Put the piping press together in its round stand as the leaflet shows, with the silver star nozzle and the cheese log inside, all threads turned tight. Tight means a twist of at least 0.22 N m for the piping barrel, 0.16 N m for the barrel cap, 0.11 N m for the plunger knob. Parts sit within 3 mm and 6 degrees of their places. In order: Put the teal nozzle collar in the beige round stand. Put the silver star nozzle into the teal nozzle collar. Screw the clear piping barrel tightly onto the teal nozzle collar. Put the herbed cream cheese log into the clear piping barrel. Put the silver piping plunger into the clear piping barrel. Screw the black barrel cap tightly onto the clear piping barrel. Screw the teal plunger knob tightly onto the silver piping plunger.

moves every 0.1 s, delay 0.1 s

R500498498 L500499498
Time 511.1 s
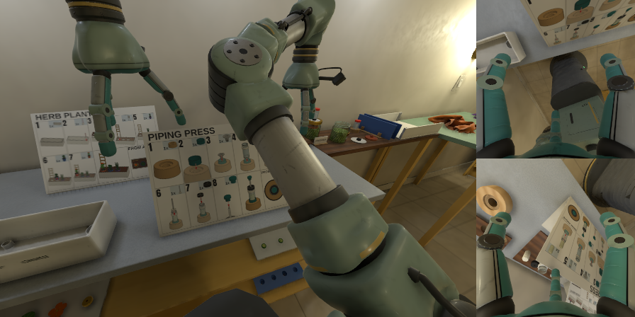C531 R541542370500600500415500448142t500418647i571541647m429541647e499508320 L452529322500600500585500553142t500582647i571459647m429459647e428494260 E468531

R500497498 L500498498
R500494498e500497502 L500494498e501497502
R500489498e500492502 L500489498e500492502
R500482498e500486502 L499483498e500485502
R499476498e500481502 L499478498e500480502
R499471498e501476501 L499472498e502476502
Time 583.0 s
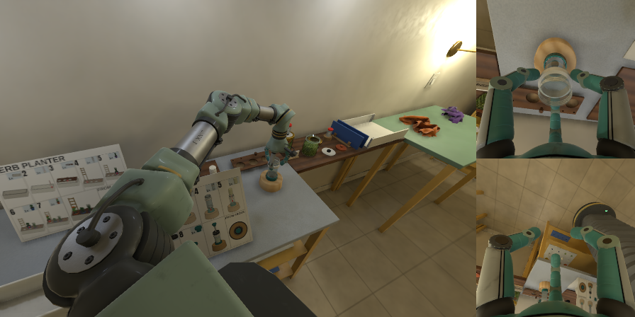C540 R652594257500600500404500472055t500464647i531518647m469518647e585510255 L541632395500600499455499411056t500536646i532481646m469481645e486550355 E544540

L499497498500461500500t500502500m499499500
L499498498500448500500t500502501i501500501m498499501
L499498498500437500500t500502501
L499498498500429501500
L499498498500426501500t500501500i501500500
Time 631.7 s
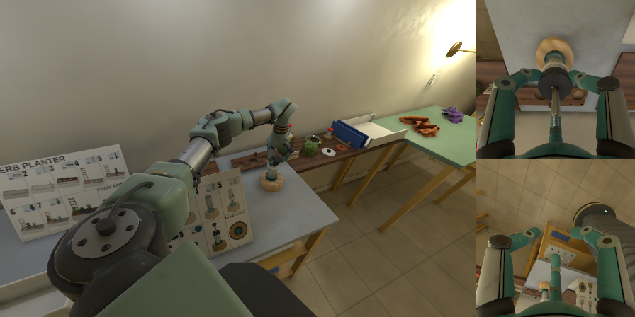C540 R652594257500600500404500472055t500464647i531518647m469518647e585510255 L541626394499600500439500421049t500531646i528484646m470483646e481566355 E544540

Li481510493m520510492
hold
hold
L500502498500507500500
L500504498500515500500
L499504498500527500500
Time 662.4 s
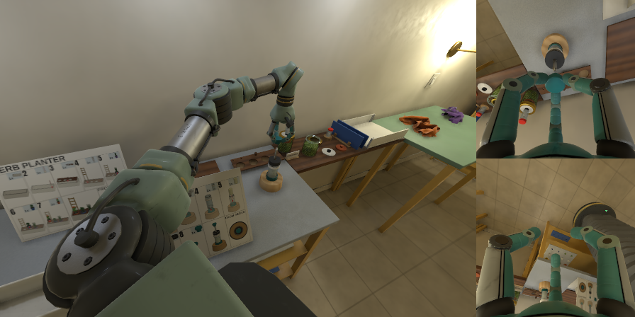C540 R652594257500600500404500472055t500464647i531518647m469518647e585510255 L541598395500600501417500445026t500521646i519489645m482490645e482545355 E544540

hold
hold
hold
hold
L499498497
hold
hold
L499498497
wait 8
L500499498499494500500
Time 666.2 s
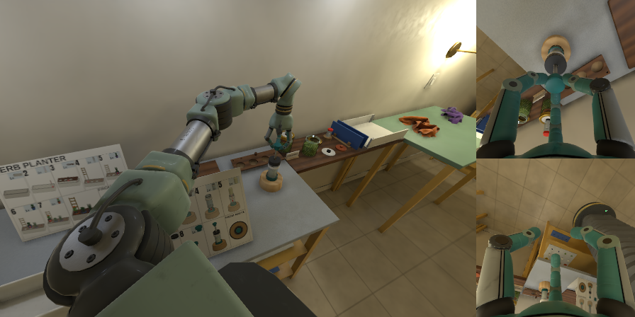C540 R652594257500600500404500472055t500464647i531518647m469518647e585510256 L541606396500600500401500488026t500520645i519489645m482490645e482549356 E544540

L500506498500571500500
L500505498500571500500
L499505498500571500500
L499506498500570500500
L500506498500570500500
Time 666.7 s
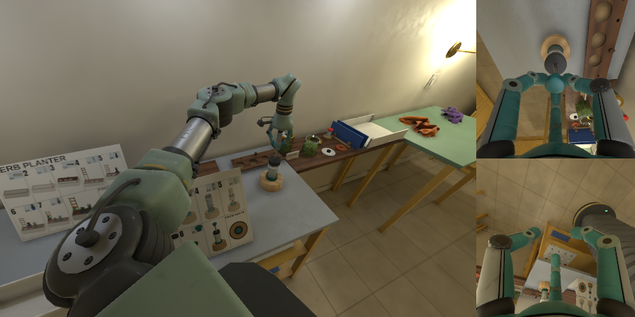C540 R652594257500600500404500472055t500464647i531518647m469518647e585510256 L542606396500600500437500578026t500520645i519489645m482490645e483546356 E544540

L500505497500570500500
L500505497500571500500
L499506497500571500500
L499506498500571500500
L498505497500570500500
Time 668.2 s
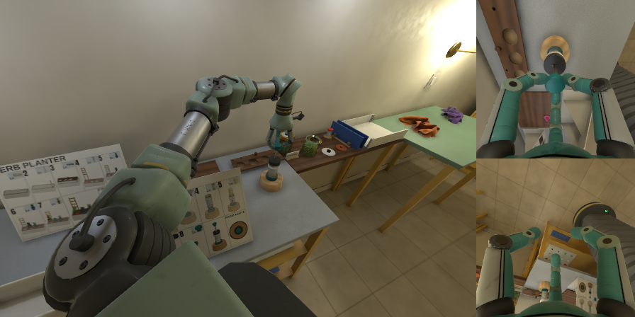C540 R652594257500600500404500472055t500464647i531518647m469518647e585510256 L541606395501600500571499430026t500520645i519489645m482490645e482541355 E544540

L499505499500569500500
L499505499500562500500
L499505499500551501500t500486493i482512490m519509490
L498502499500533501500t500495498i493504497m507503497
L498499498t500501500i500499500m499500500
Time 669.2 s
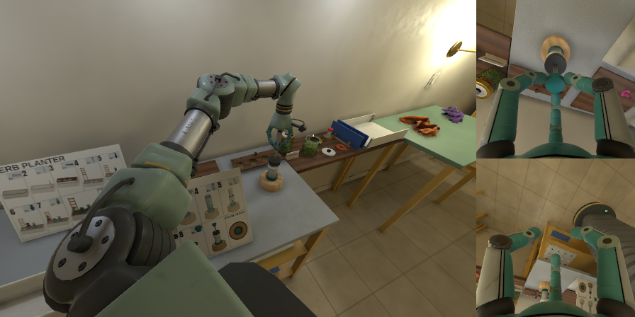C540 R652594257500600500404500472055t500464647i531518647m469518647e585510255 L541606395500600499474499404033t500524646i522487645m479488646e483539354 E544540

L499497498500461501500
L499499497500447501500i501500501
L500499497500436501500
L500499498500430500500
L499498498500427500500
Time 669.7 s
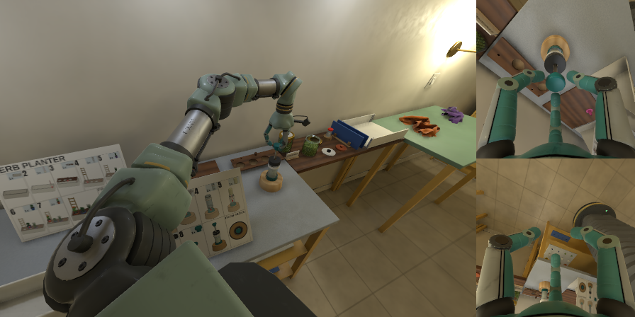C540 R652594257500600500404500472055t500464647i531518647m469518647e585510255 L541605395500600499533499405042t500529647i525486647m475485647e483540354 E544540

L499498498500426501500
L499499497500425501500
L499499497500425501500
L499499497500425501500
L499498498500425501500
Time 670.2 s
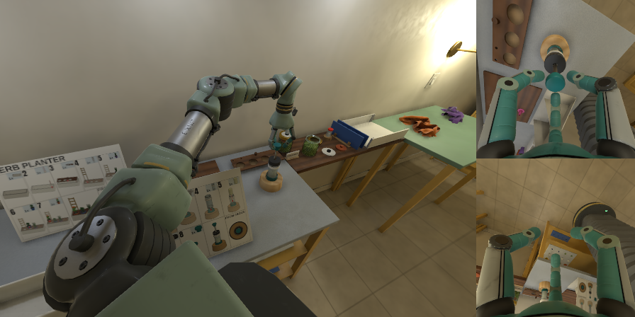C540 R652594257500600500404500472055t500464647i531518647m469518647e585510255 L541605395500600499599500484042t500529647i525486647m475485647e483541354 E544540

L500498498501425500500
L500498498501425500500
L499499498500426500500
L499498498500426500500
L499499498500425501500
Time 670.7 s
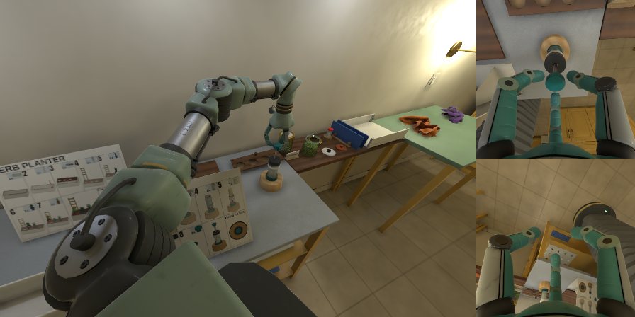C540 R652594257500600500404500472055t500464647i531518647m469518647e585510255 L541605395501600499560500580042t500529647i525486647m475485647e482542355 E544540

L500499497500425501500
L500499497500425501500
L500498497500426500500e507510501
L499498498500425500500
L499499498500425500500
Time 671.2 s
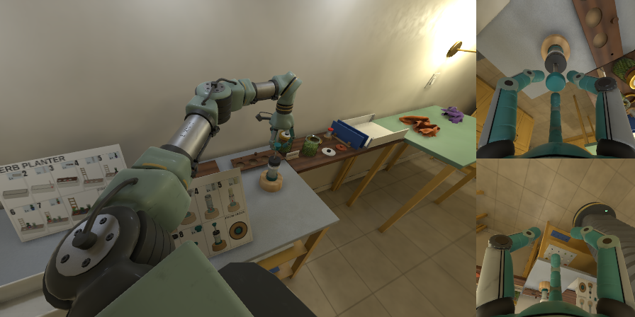C540 R652594257500600500404500472055t500464647i531518647m469518647e585510255 L541605395500600500457500590042t500529647i525486647m475485647e482544355 E544540

L499499498500425500500
L499498498500426500500
L499498497500426500500
L499498497500425500500
L500498498500427500500
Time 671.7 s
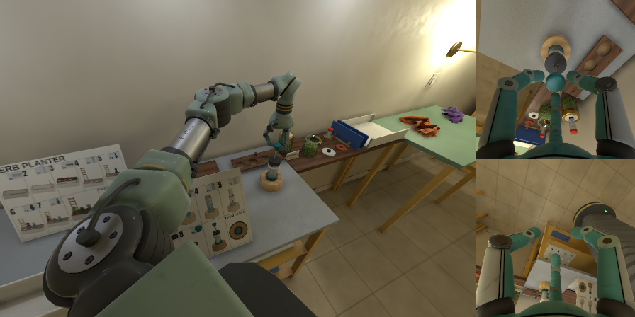C540 R652594257500600500404500472055t500464647i531518647m469518647e585510255 L541605395500600500400500505042t500529647i525486647m475485647e481547356 E544540

L500499498499436500500
L500499498500448500500t500496500i496502500m503502500
L500499497500465500500t500495500m504503500
L499498498500480500500t500495500i496502500
Lt500495500i496503500m504503500
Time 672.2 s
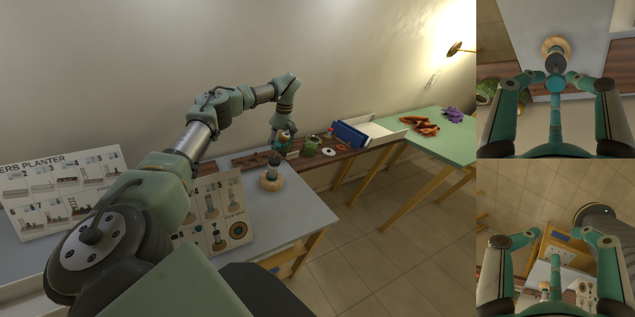C540 R652594257500600500404500472055t500464647i531518647m469518647e585510255 L541605395500600500432500427037t500526647i523487647m477486647e482550356 E544540

L499499498500497500500t500495500i496503500m504502500
Lt500497499i496502499m504502499
Lt500490495i487507493m513508493
Lt500483491i478512487m521513487
Lt500484492i480512488m520512488
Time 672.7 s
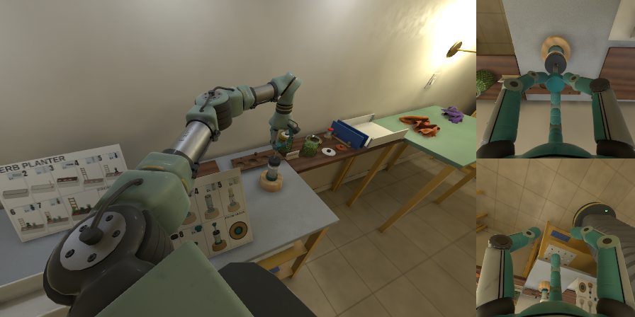C540 R652594257500600500404500472055t500464647i531518647m469518647e585510255 L541605395500600500438500421028t500521646i519489646m481489646e482550356 E544540

Li480512489m520512489
Lt500483492i478513487m522513487
L500500498500504500500m523513487
L500503498500510501500
L500504497500521501500
L499505497500532500500
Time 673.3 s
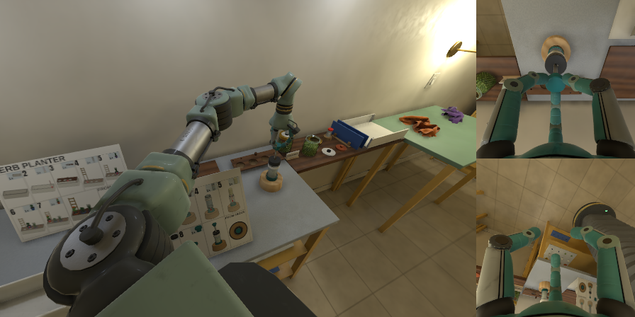C540 R652594257500600500404500472055t500464647i531518647m469518647e585510255 L541606395500600499435500424026t500521646i518489646m481489645e482550356 E544540

L499505498500545500500
L498504499500557500500
L499504499500565500500
L499504500500569500500
L499504499500570500500
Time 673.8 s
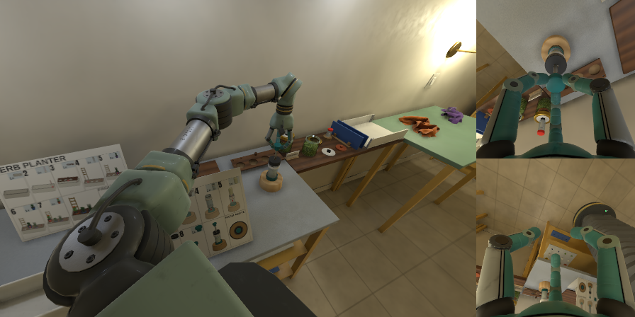C540 R652594257500600500404500472055t500464647i531518647m469518647e585510256 L542606395500600500402500479026t500520646i518489645m481489645e482548356 E544540

L498504499500570500500
L499504498500570500500
L499504499500570500500
L499505499500570500500
L499504499500571500500
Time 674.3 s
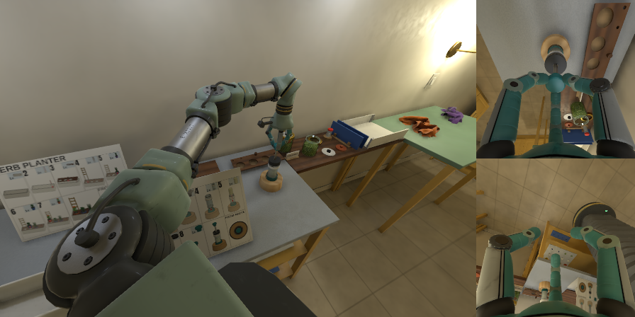C540 R652594257500600500404500472055t500464647i531518647m469518647e585510256 L542606395500600500430500571026t500520646i518489645m481489645e482546356 E544540

L499504499500571499500
L499504499500571499500
L499504498500570500500
L499504498500570500500
L500504498500570500500
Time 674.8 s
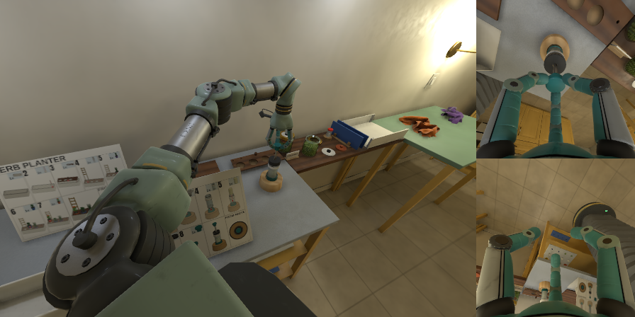C540 R652594257500600500404500472055t500464647i531518647m469518647e585510256 L542606396501600500524500597026t500520646i518489645m481490645e482544356 E544540

L500504498500570500500
L500504498500571500500t500482491i479514487
L499504498500571500500
L499504497500571500500
L499504497500570500500m523513486
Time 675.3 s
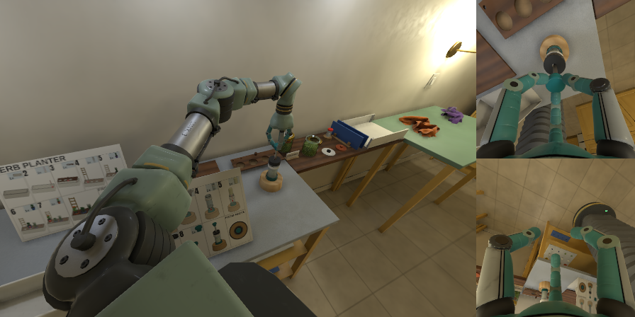C540 R652594257500600500404500472055t500464647i531518647m469518647e585510256 L542606396501600499595500531026t500520645i518489645m481490645e483543355 E544540

L499504497500570500500
L499504498500570500500i478514487
L499504498500571500500m524513486
L498504498500571500500
L498504498500571500500
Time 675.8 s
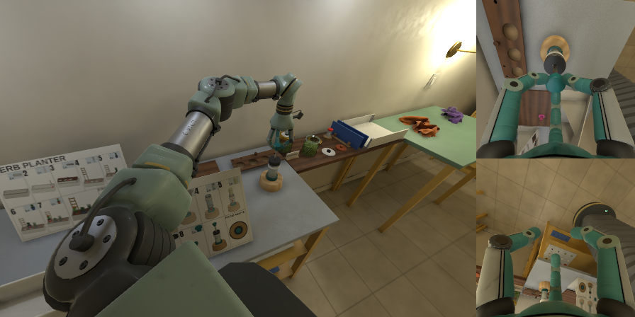C540 R652594257500600500404500472055t500464647i531518647m469518647e585510256 L542606395500600499577499436026t500520645i518489645m481490645e484541355 E544540

L498504498500570500500
L498504498500565500500
L499504498500557500500
L499502498500542500500t500490496i488508494m513507494
L499499498500525500500t500501500i499500500m501500500
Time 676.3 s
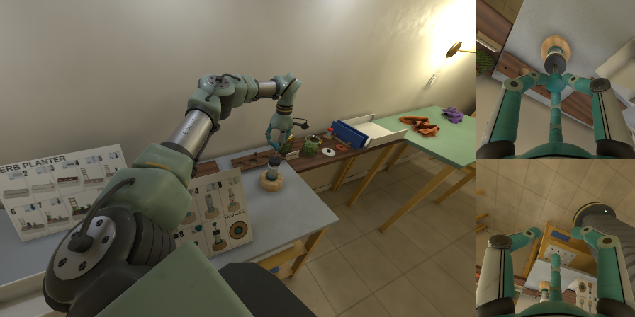C540 R652594257500600500404500472055t500464647i531518647m469518647e585510256 L542606395500600500491500400026t500520645i518489645m482489645e484540355 E544540

L498497498t500502500i501499500m499499500
L499497499t500503500i502499500m498499500
L499497499500497500500t500503500i503499500m497498500
L499497498500490500500t500505500i504498500m496497500
L499497497500479500500i505498500
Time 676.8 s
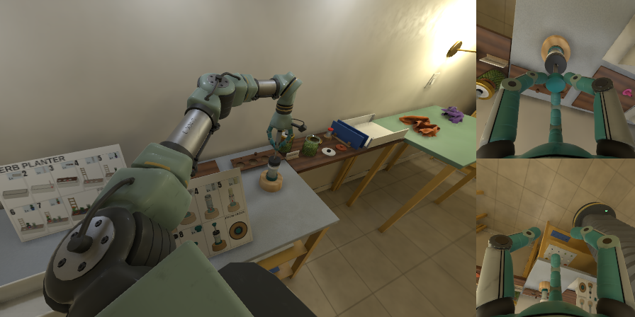C540 R652594257500600500404500472055t500464647i531518647m469518647e585510255 L541606395500600499471499404032t500524646i520488646m479488646e483539354 E544540

L499498497500468500500t500504501i504498501m497498501
L499499498500454500500
L499499498500441501500
L499498498500432501500
L500498498500428501500
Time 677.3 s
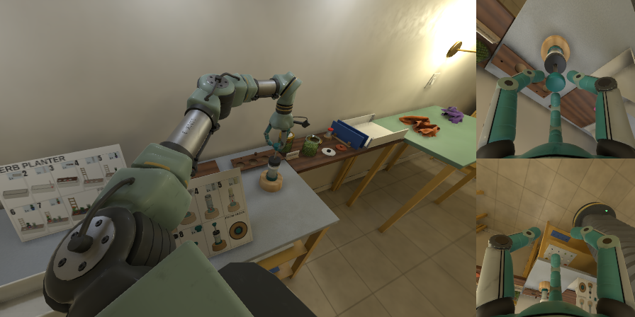C540 R652594257500600500404500472055t500464647i531518647m469518647e585510255 L541605395500600499521499402042t500529647i525486647m475485647e483540354 E544540

L500498497500426500500
L499499497501425500500
L499499497501425500500
L499499498500425501500
L499499498500425500500
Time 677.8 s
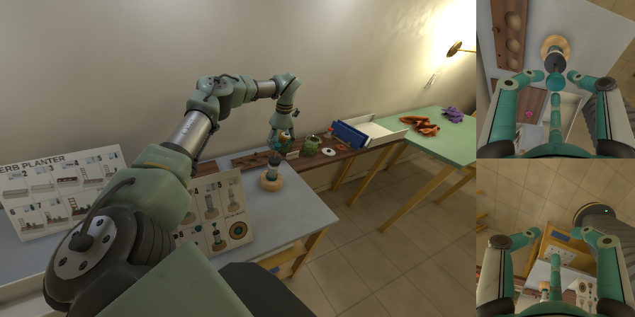C540 R652594257500600500404500472055t500464647i531518647m469518647e585510255 L541605395500600499596500472042t500529647i525486647m475485647e482541355 E544540

L500498498500425500500
L500498497500426500500
L500498498500426501500
L499498498500426501500
L499498498500425500500
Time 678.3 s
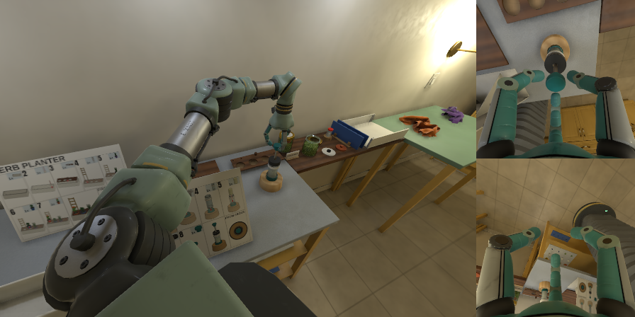C540 R652594257500600500404500472055t500464647i531518647m469518647e585510255 L541605395500600499570500571042t500529647i525486647m475485647e482542355 E544540

L499499497500425500500
L500499497500425500500
L500499498500425501500
L500498498500425500500e506509500
L499498498500425500500
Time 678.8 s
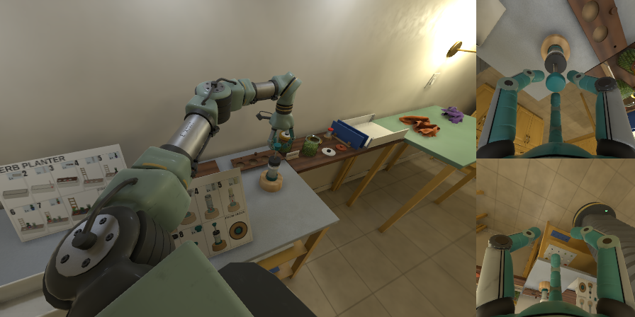C540 R652594257500600500404500472055t500464647i531518647m469518647e585510255 L541605395500600500469501595042t500529647i525486647m475485647e482544355 E544540

L499499497500425500500
L499499498500426500500
L499498498500426500500
L499498498500426500500
L499498497499425500500
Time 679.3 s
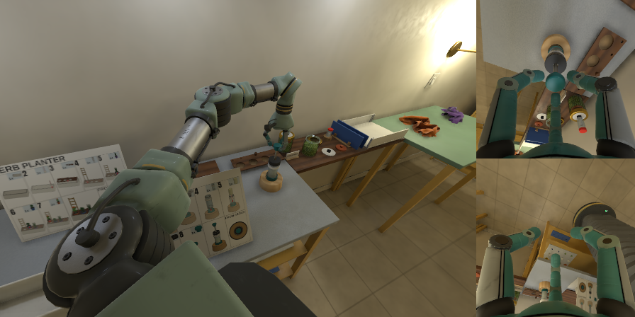C540 R652594257500600500404500472055t500464647i531518647m469518647e585510255 L541605395500600500401500517042t500529647i525486647m475485647e481547356 E544540

L500499497499431500500
L500499498500441501500
L500499498500457501500t500495500i495502500m505503500
L500498498500473500500
L499498498500486500500t500494500i495503500
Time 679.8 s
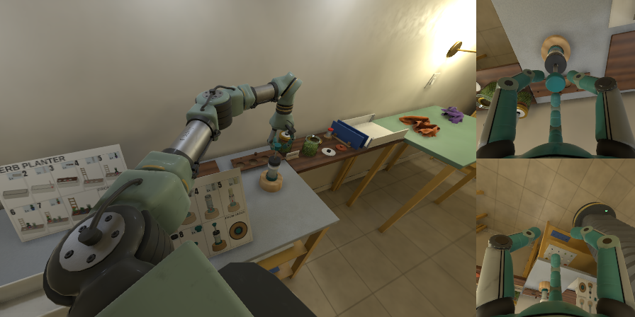C540 R652594257500600500404500472055t500464647i531518647m469518647e585510255 L541606395500600500428500431041t500529647i525486647m475486647e482549356 E544540

L499499498t500495500i496503500m505503500
Lt500497499i497502499m504502499
Lt500490496i488507494m513507494
Lt500484492i479512488m520512488
Lt500483492i479512488m521512488
hold
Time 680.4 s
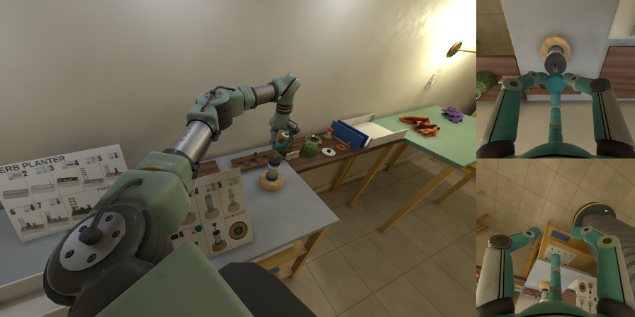C540 R652594257500600500404500472055t500464647i531518647m469518647e585510255 L541606395500600499437499423026t500521646i518489646m482489646e482550356 E544540

Lm521512488
L499499497500501500500i479512488
L499501498500507500500
L500503498500515501500
L500504498500527501500
L500504498500538501500
L499504498500551500500
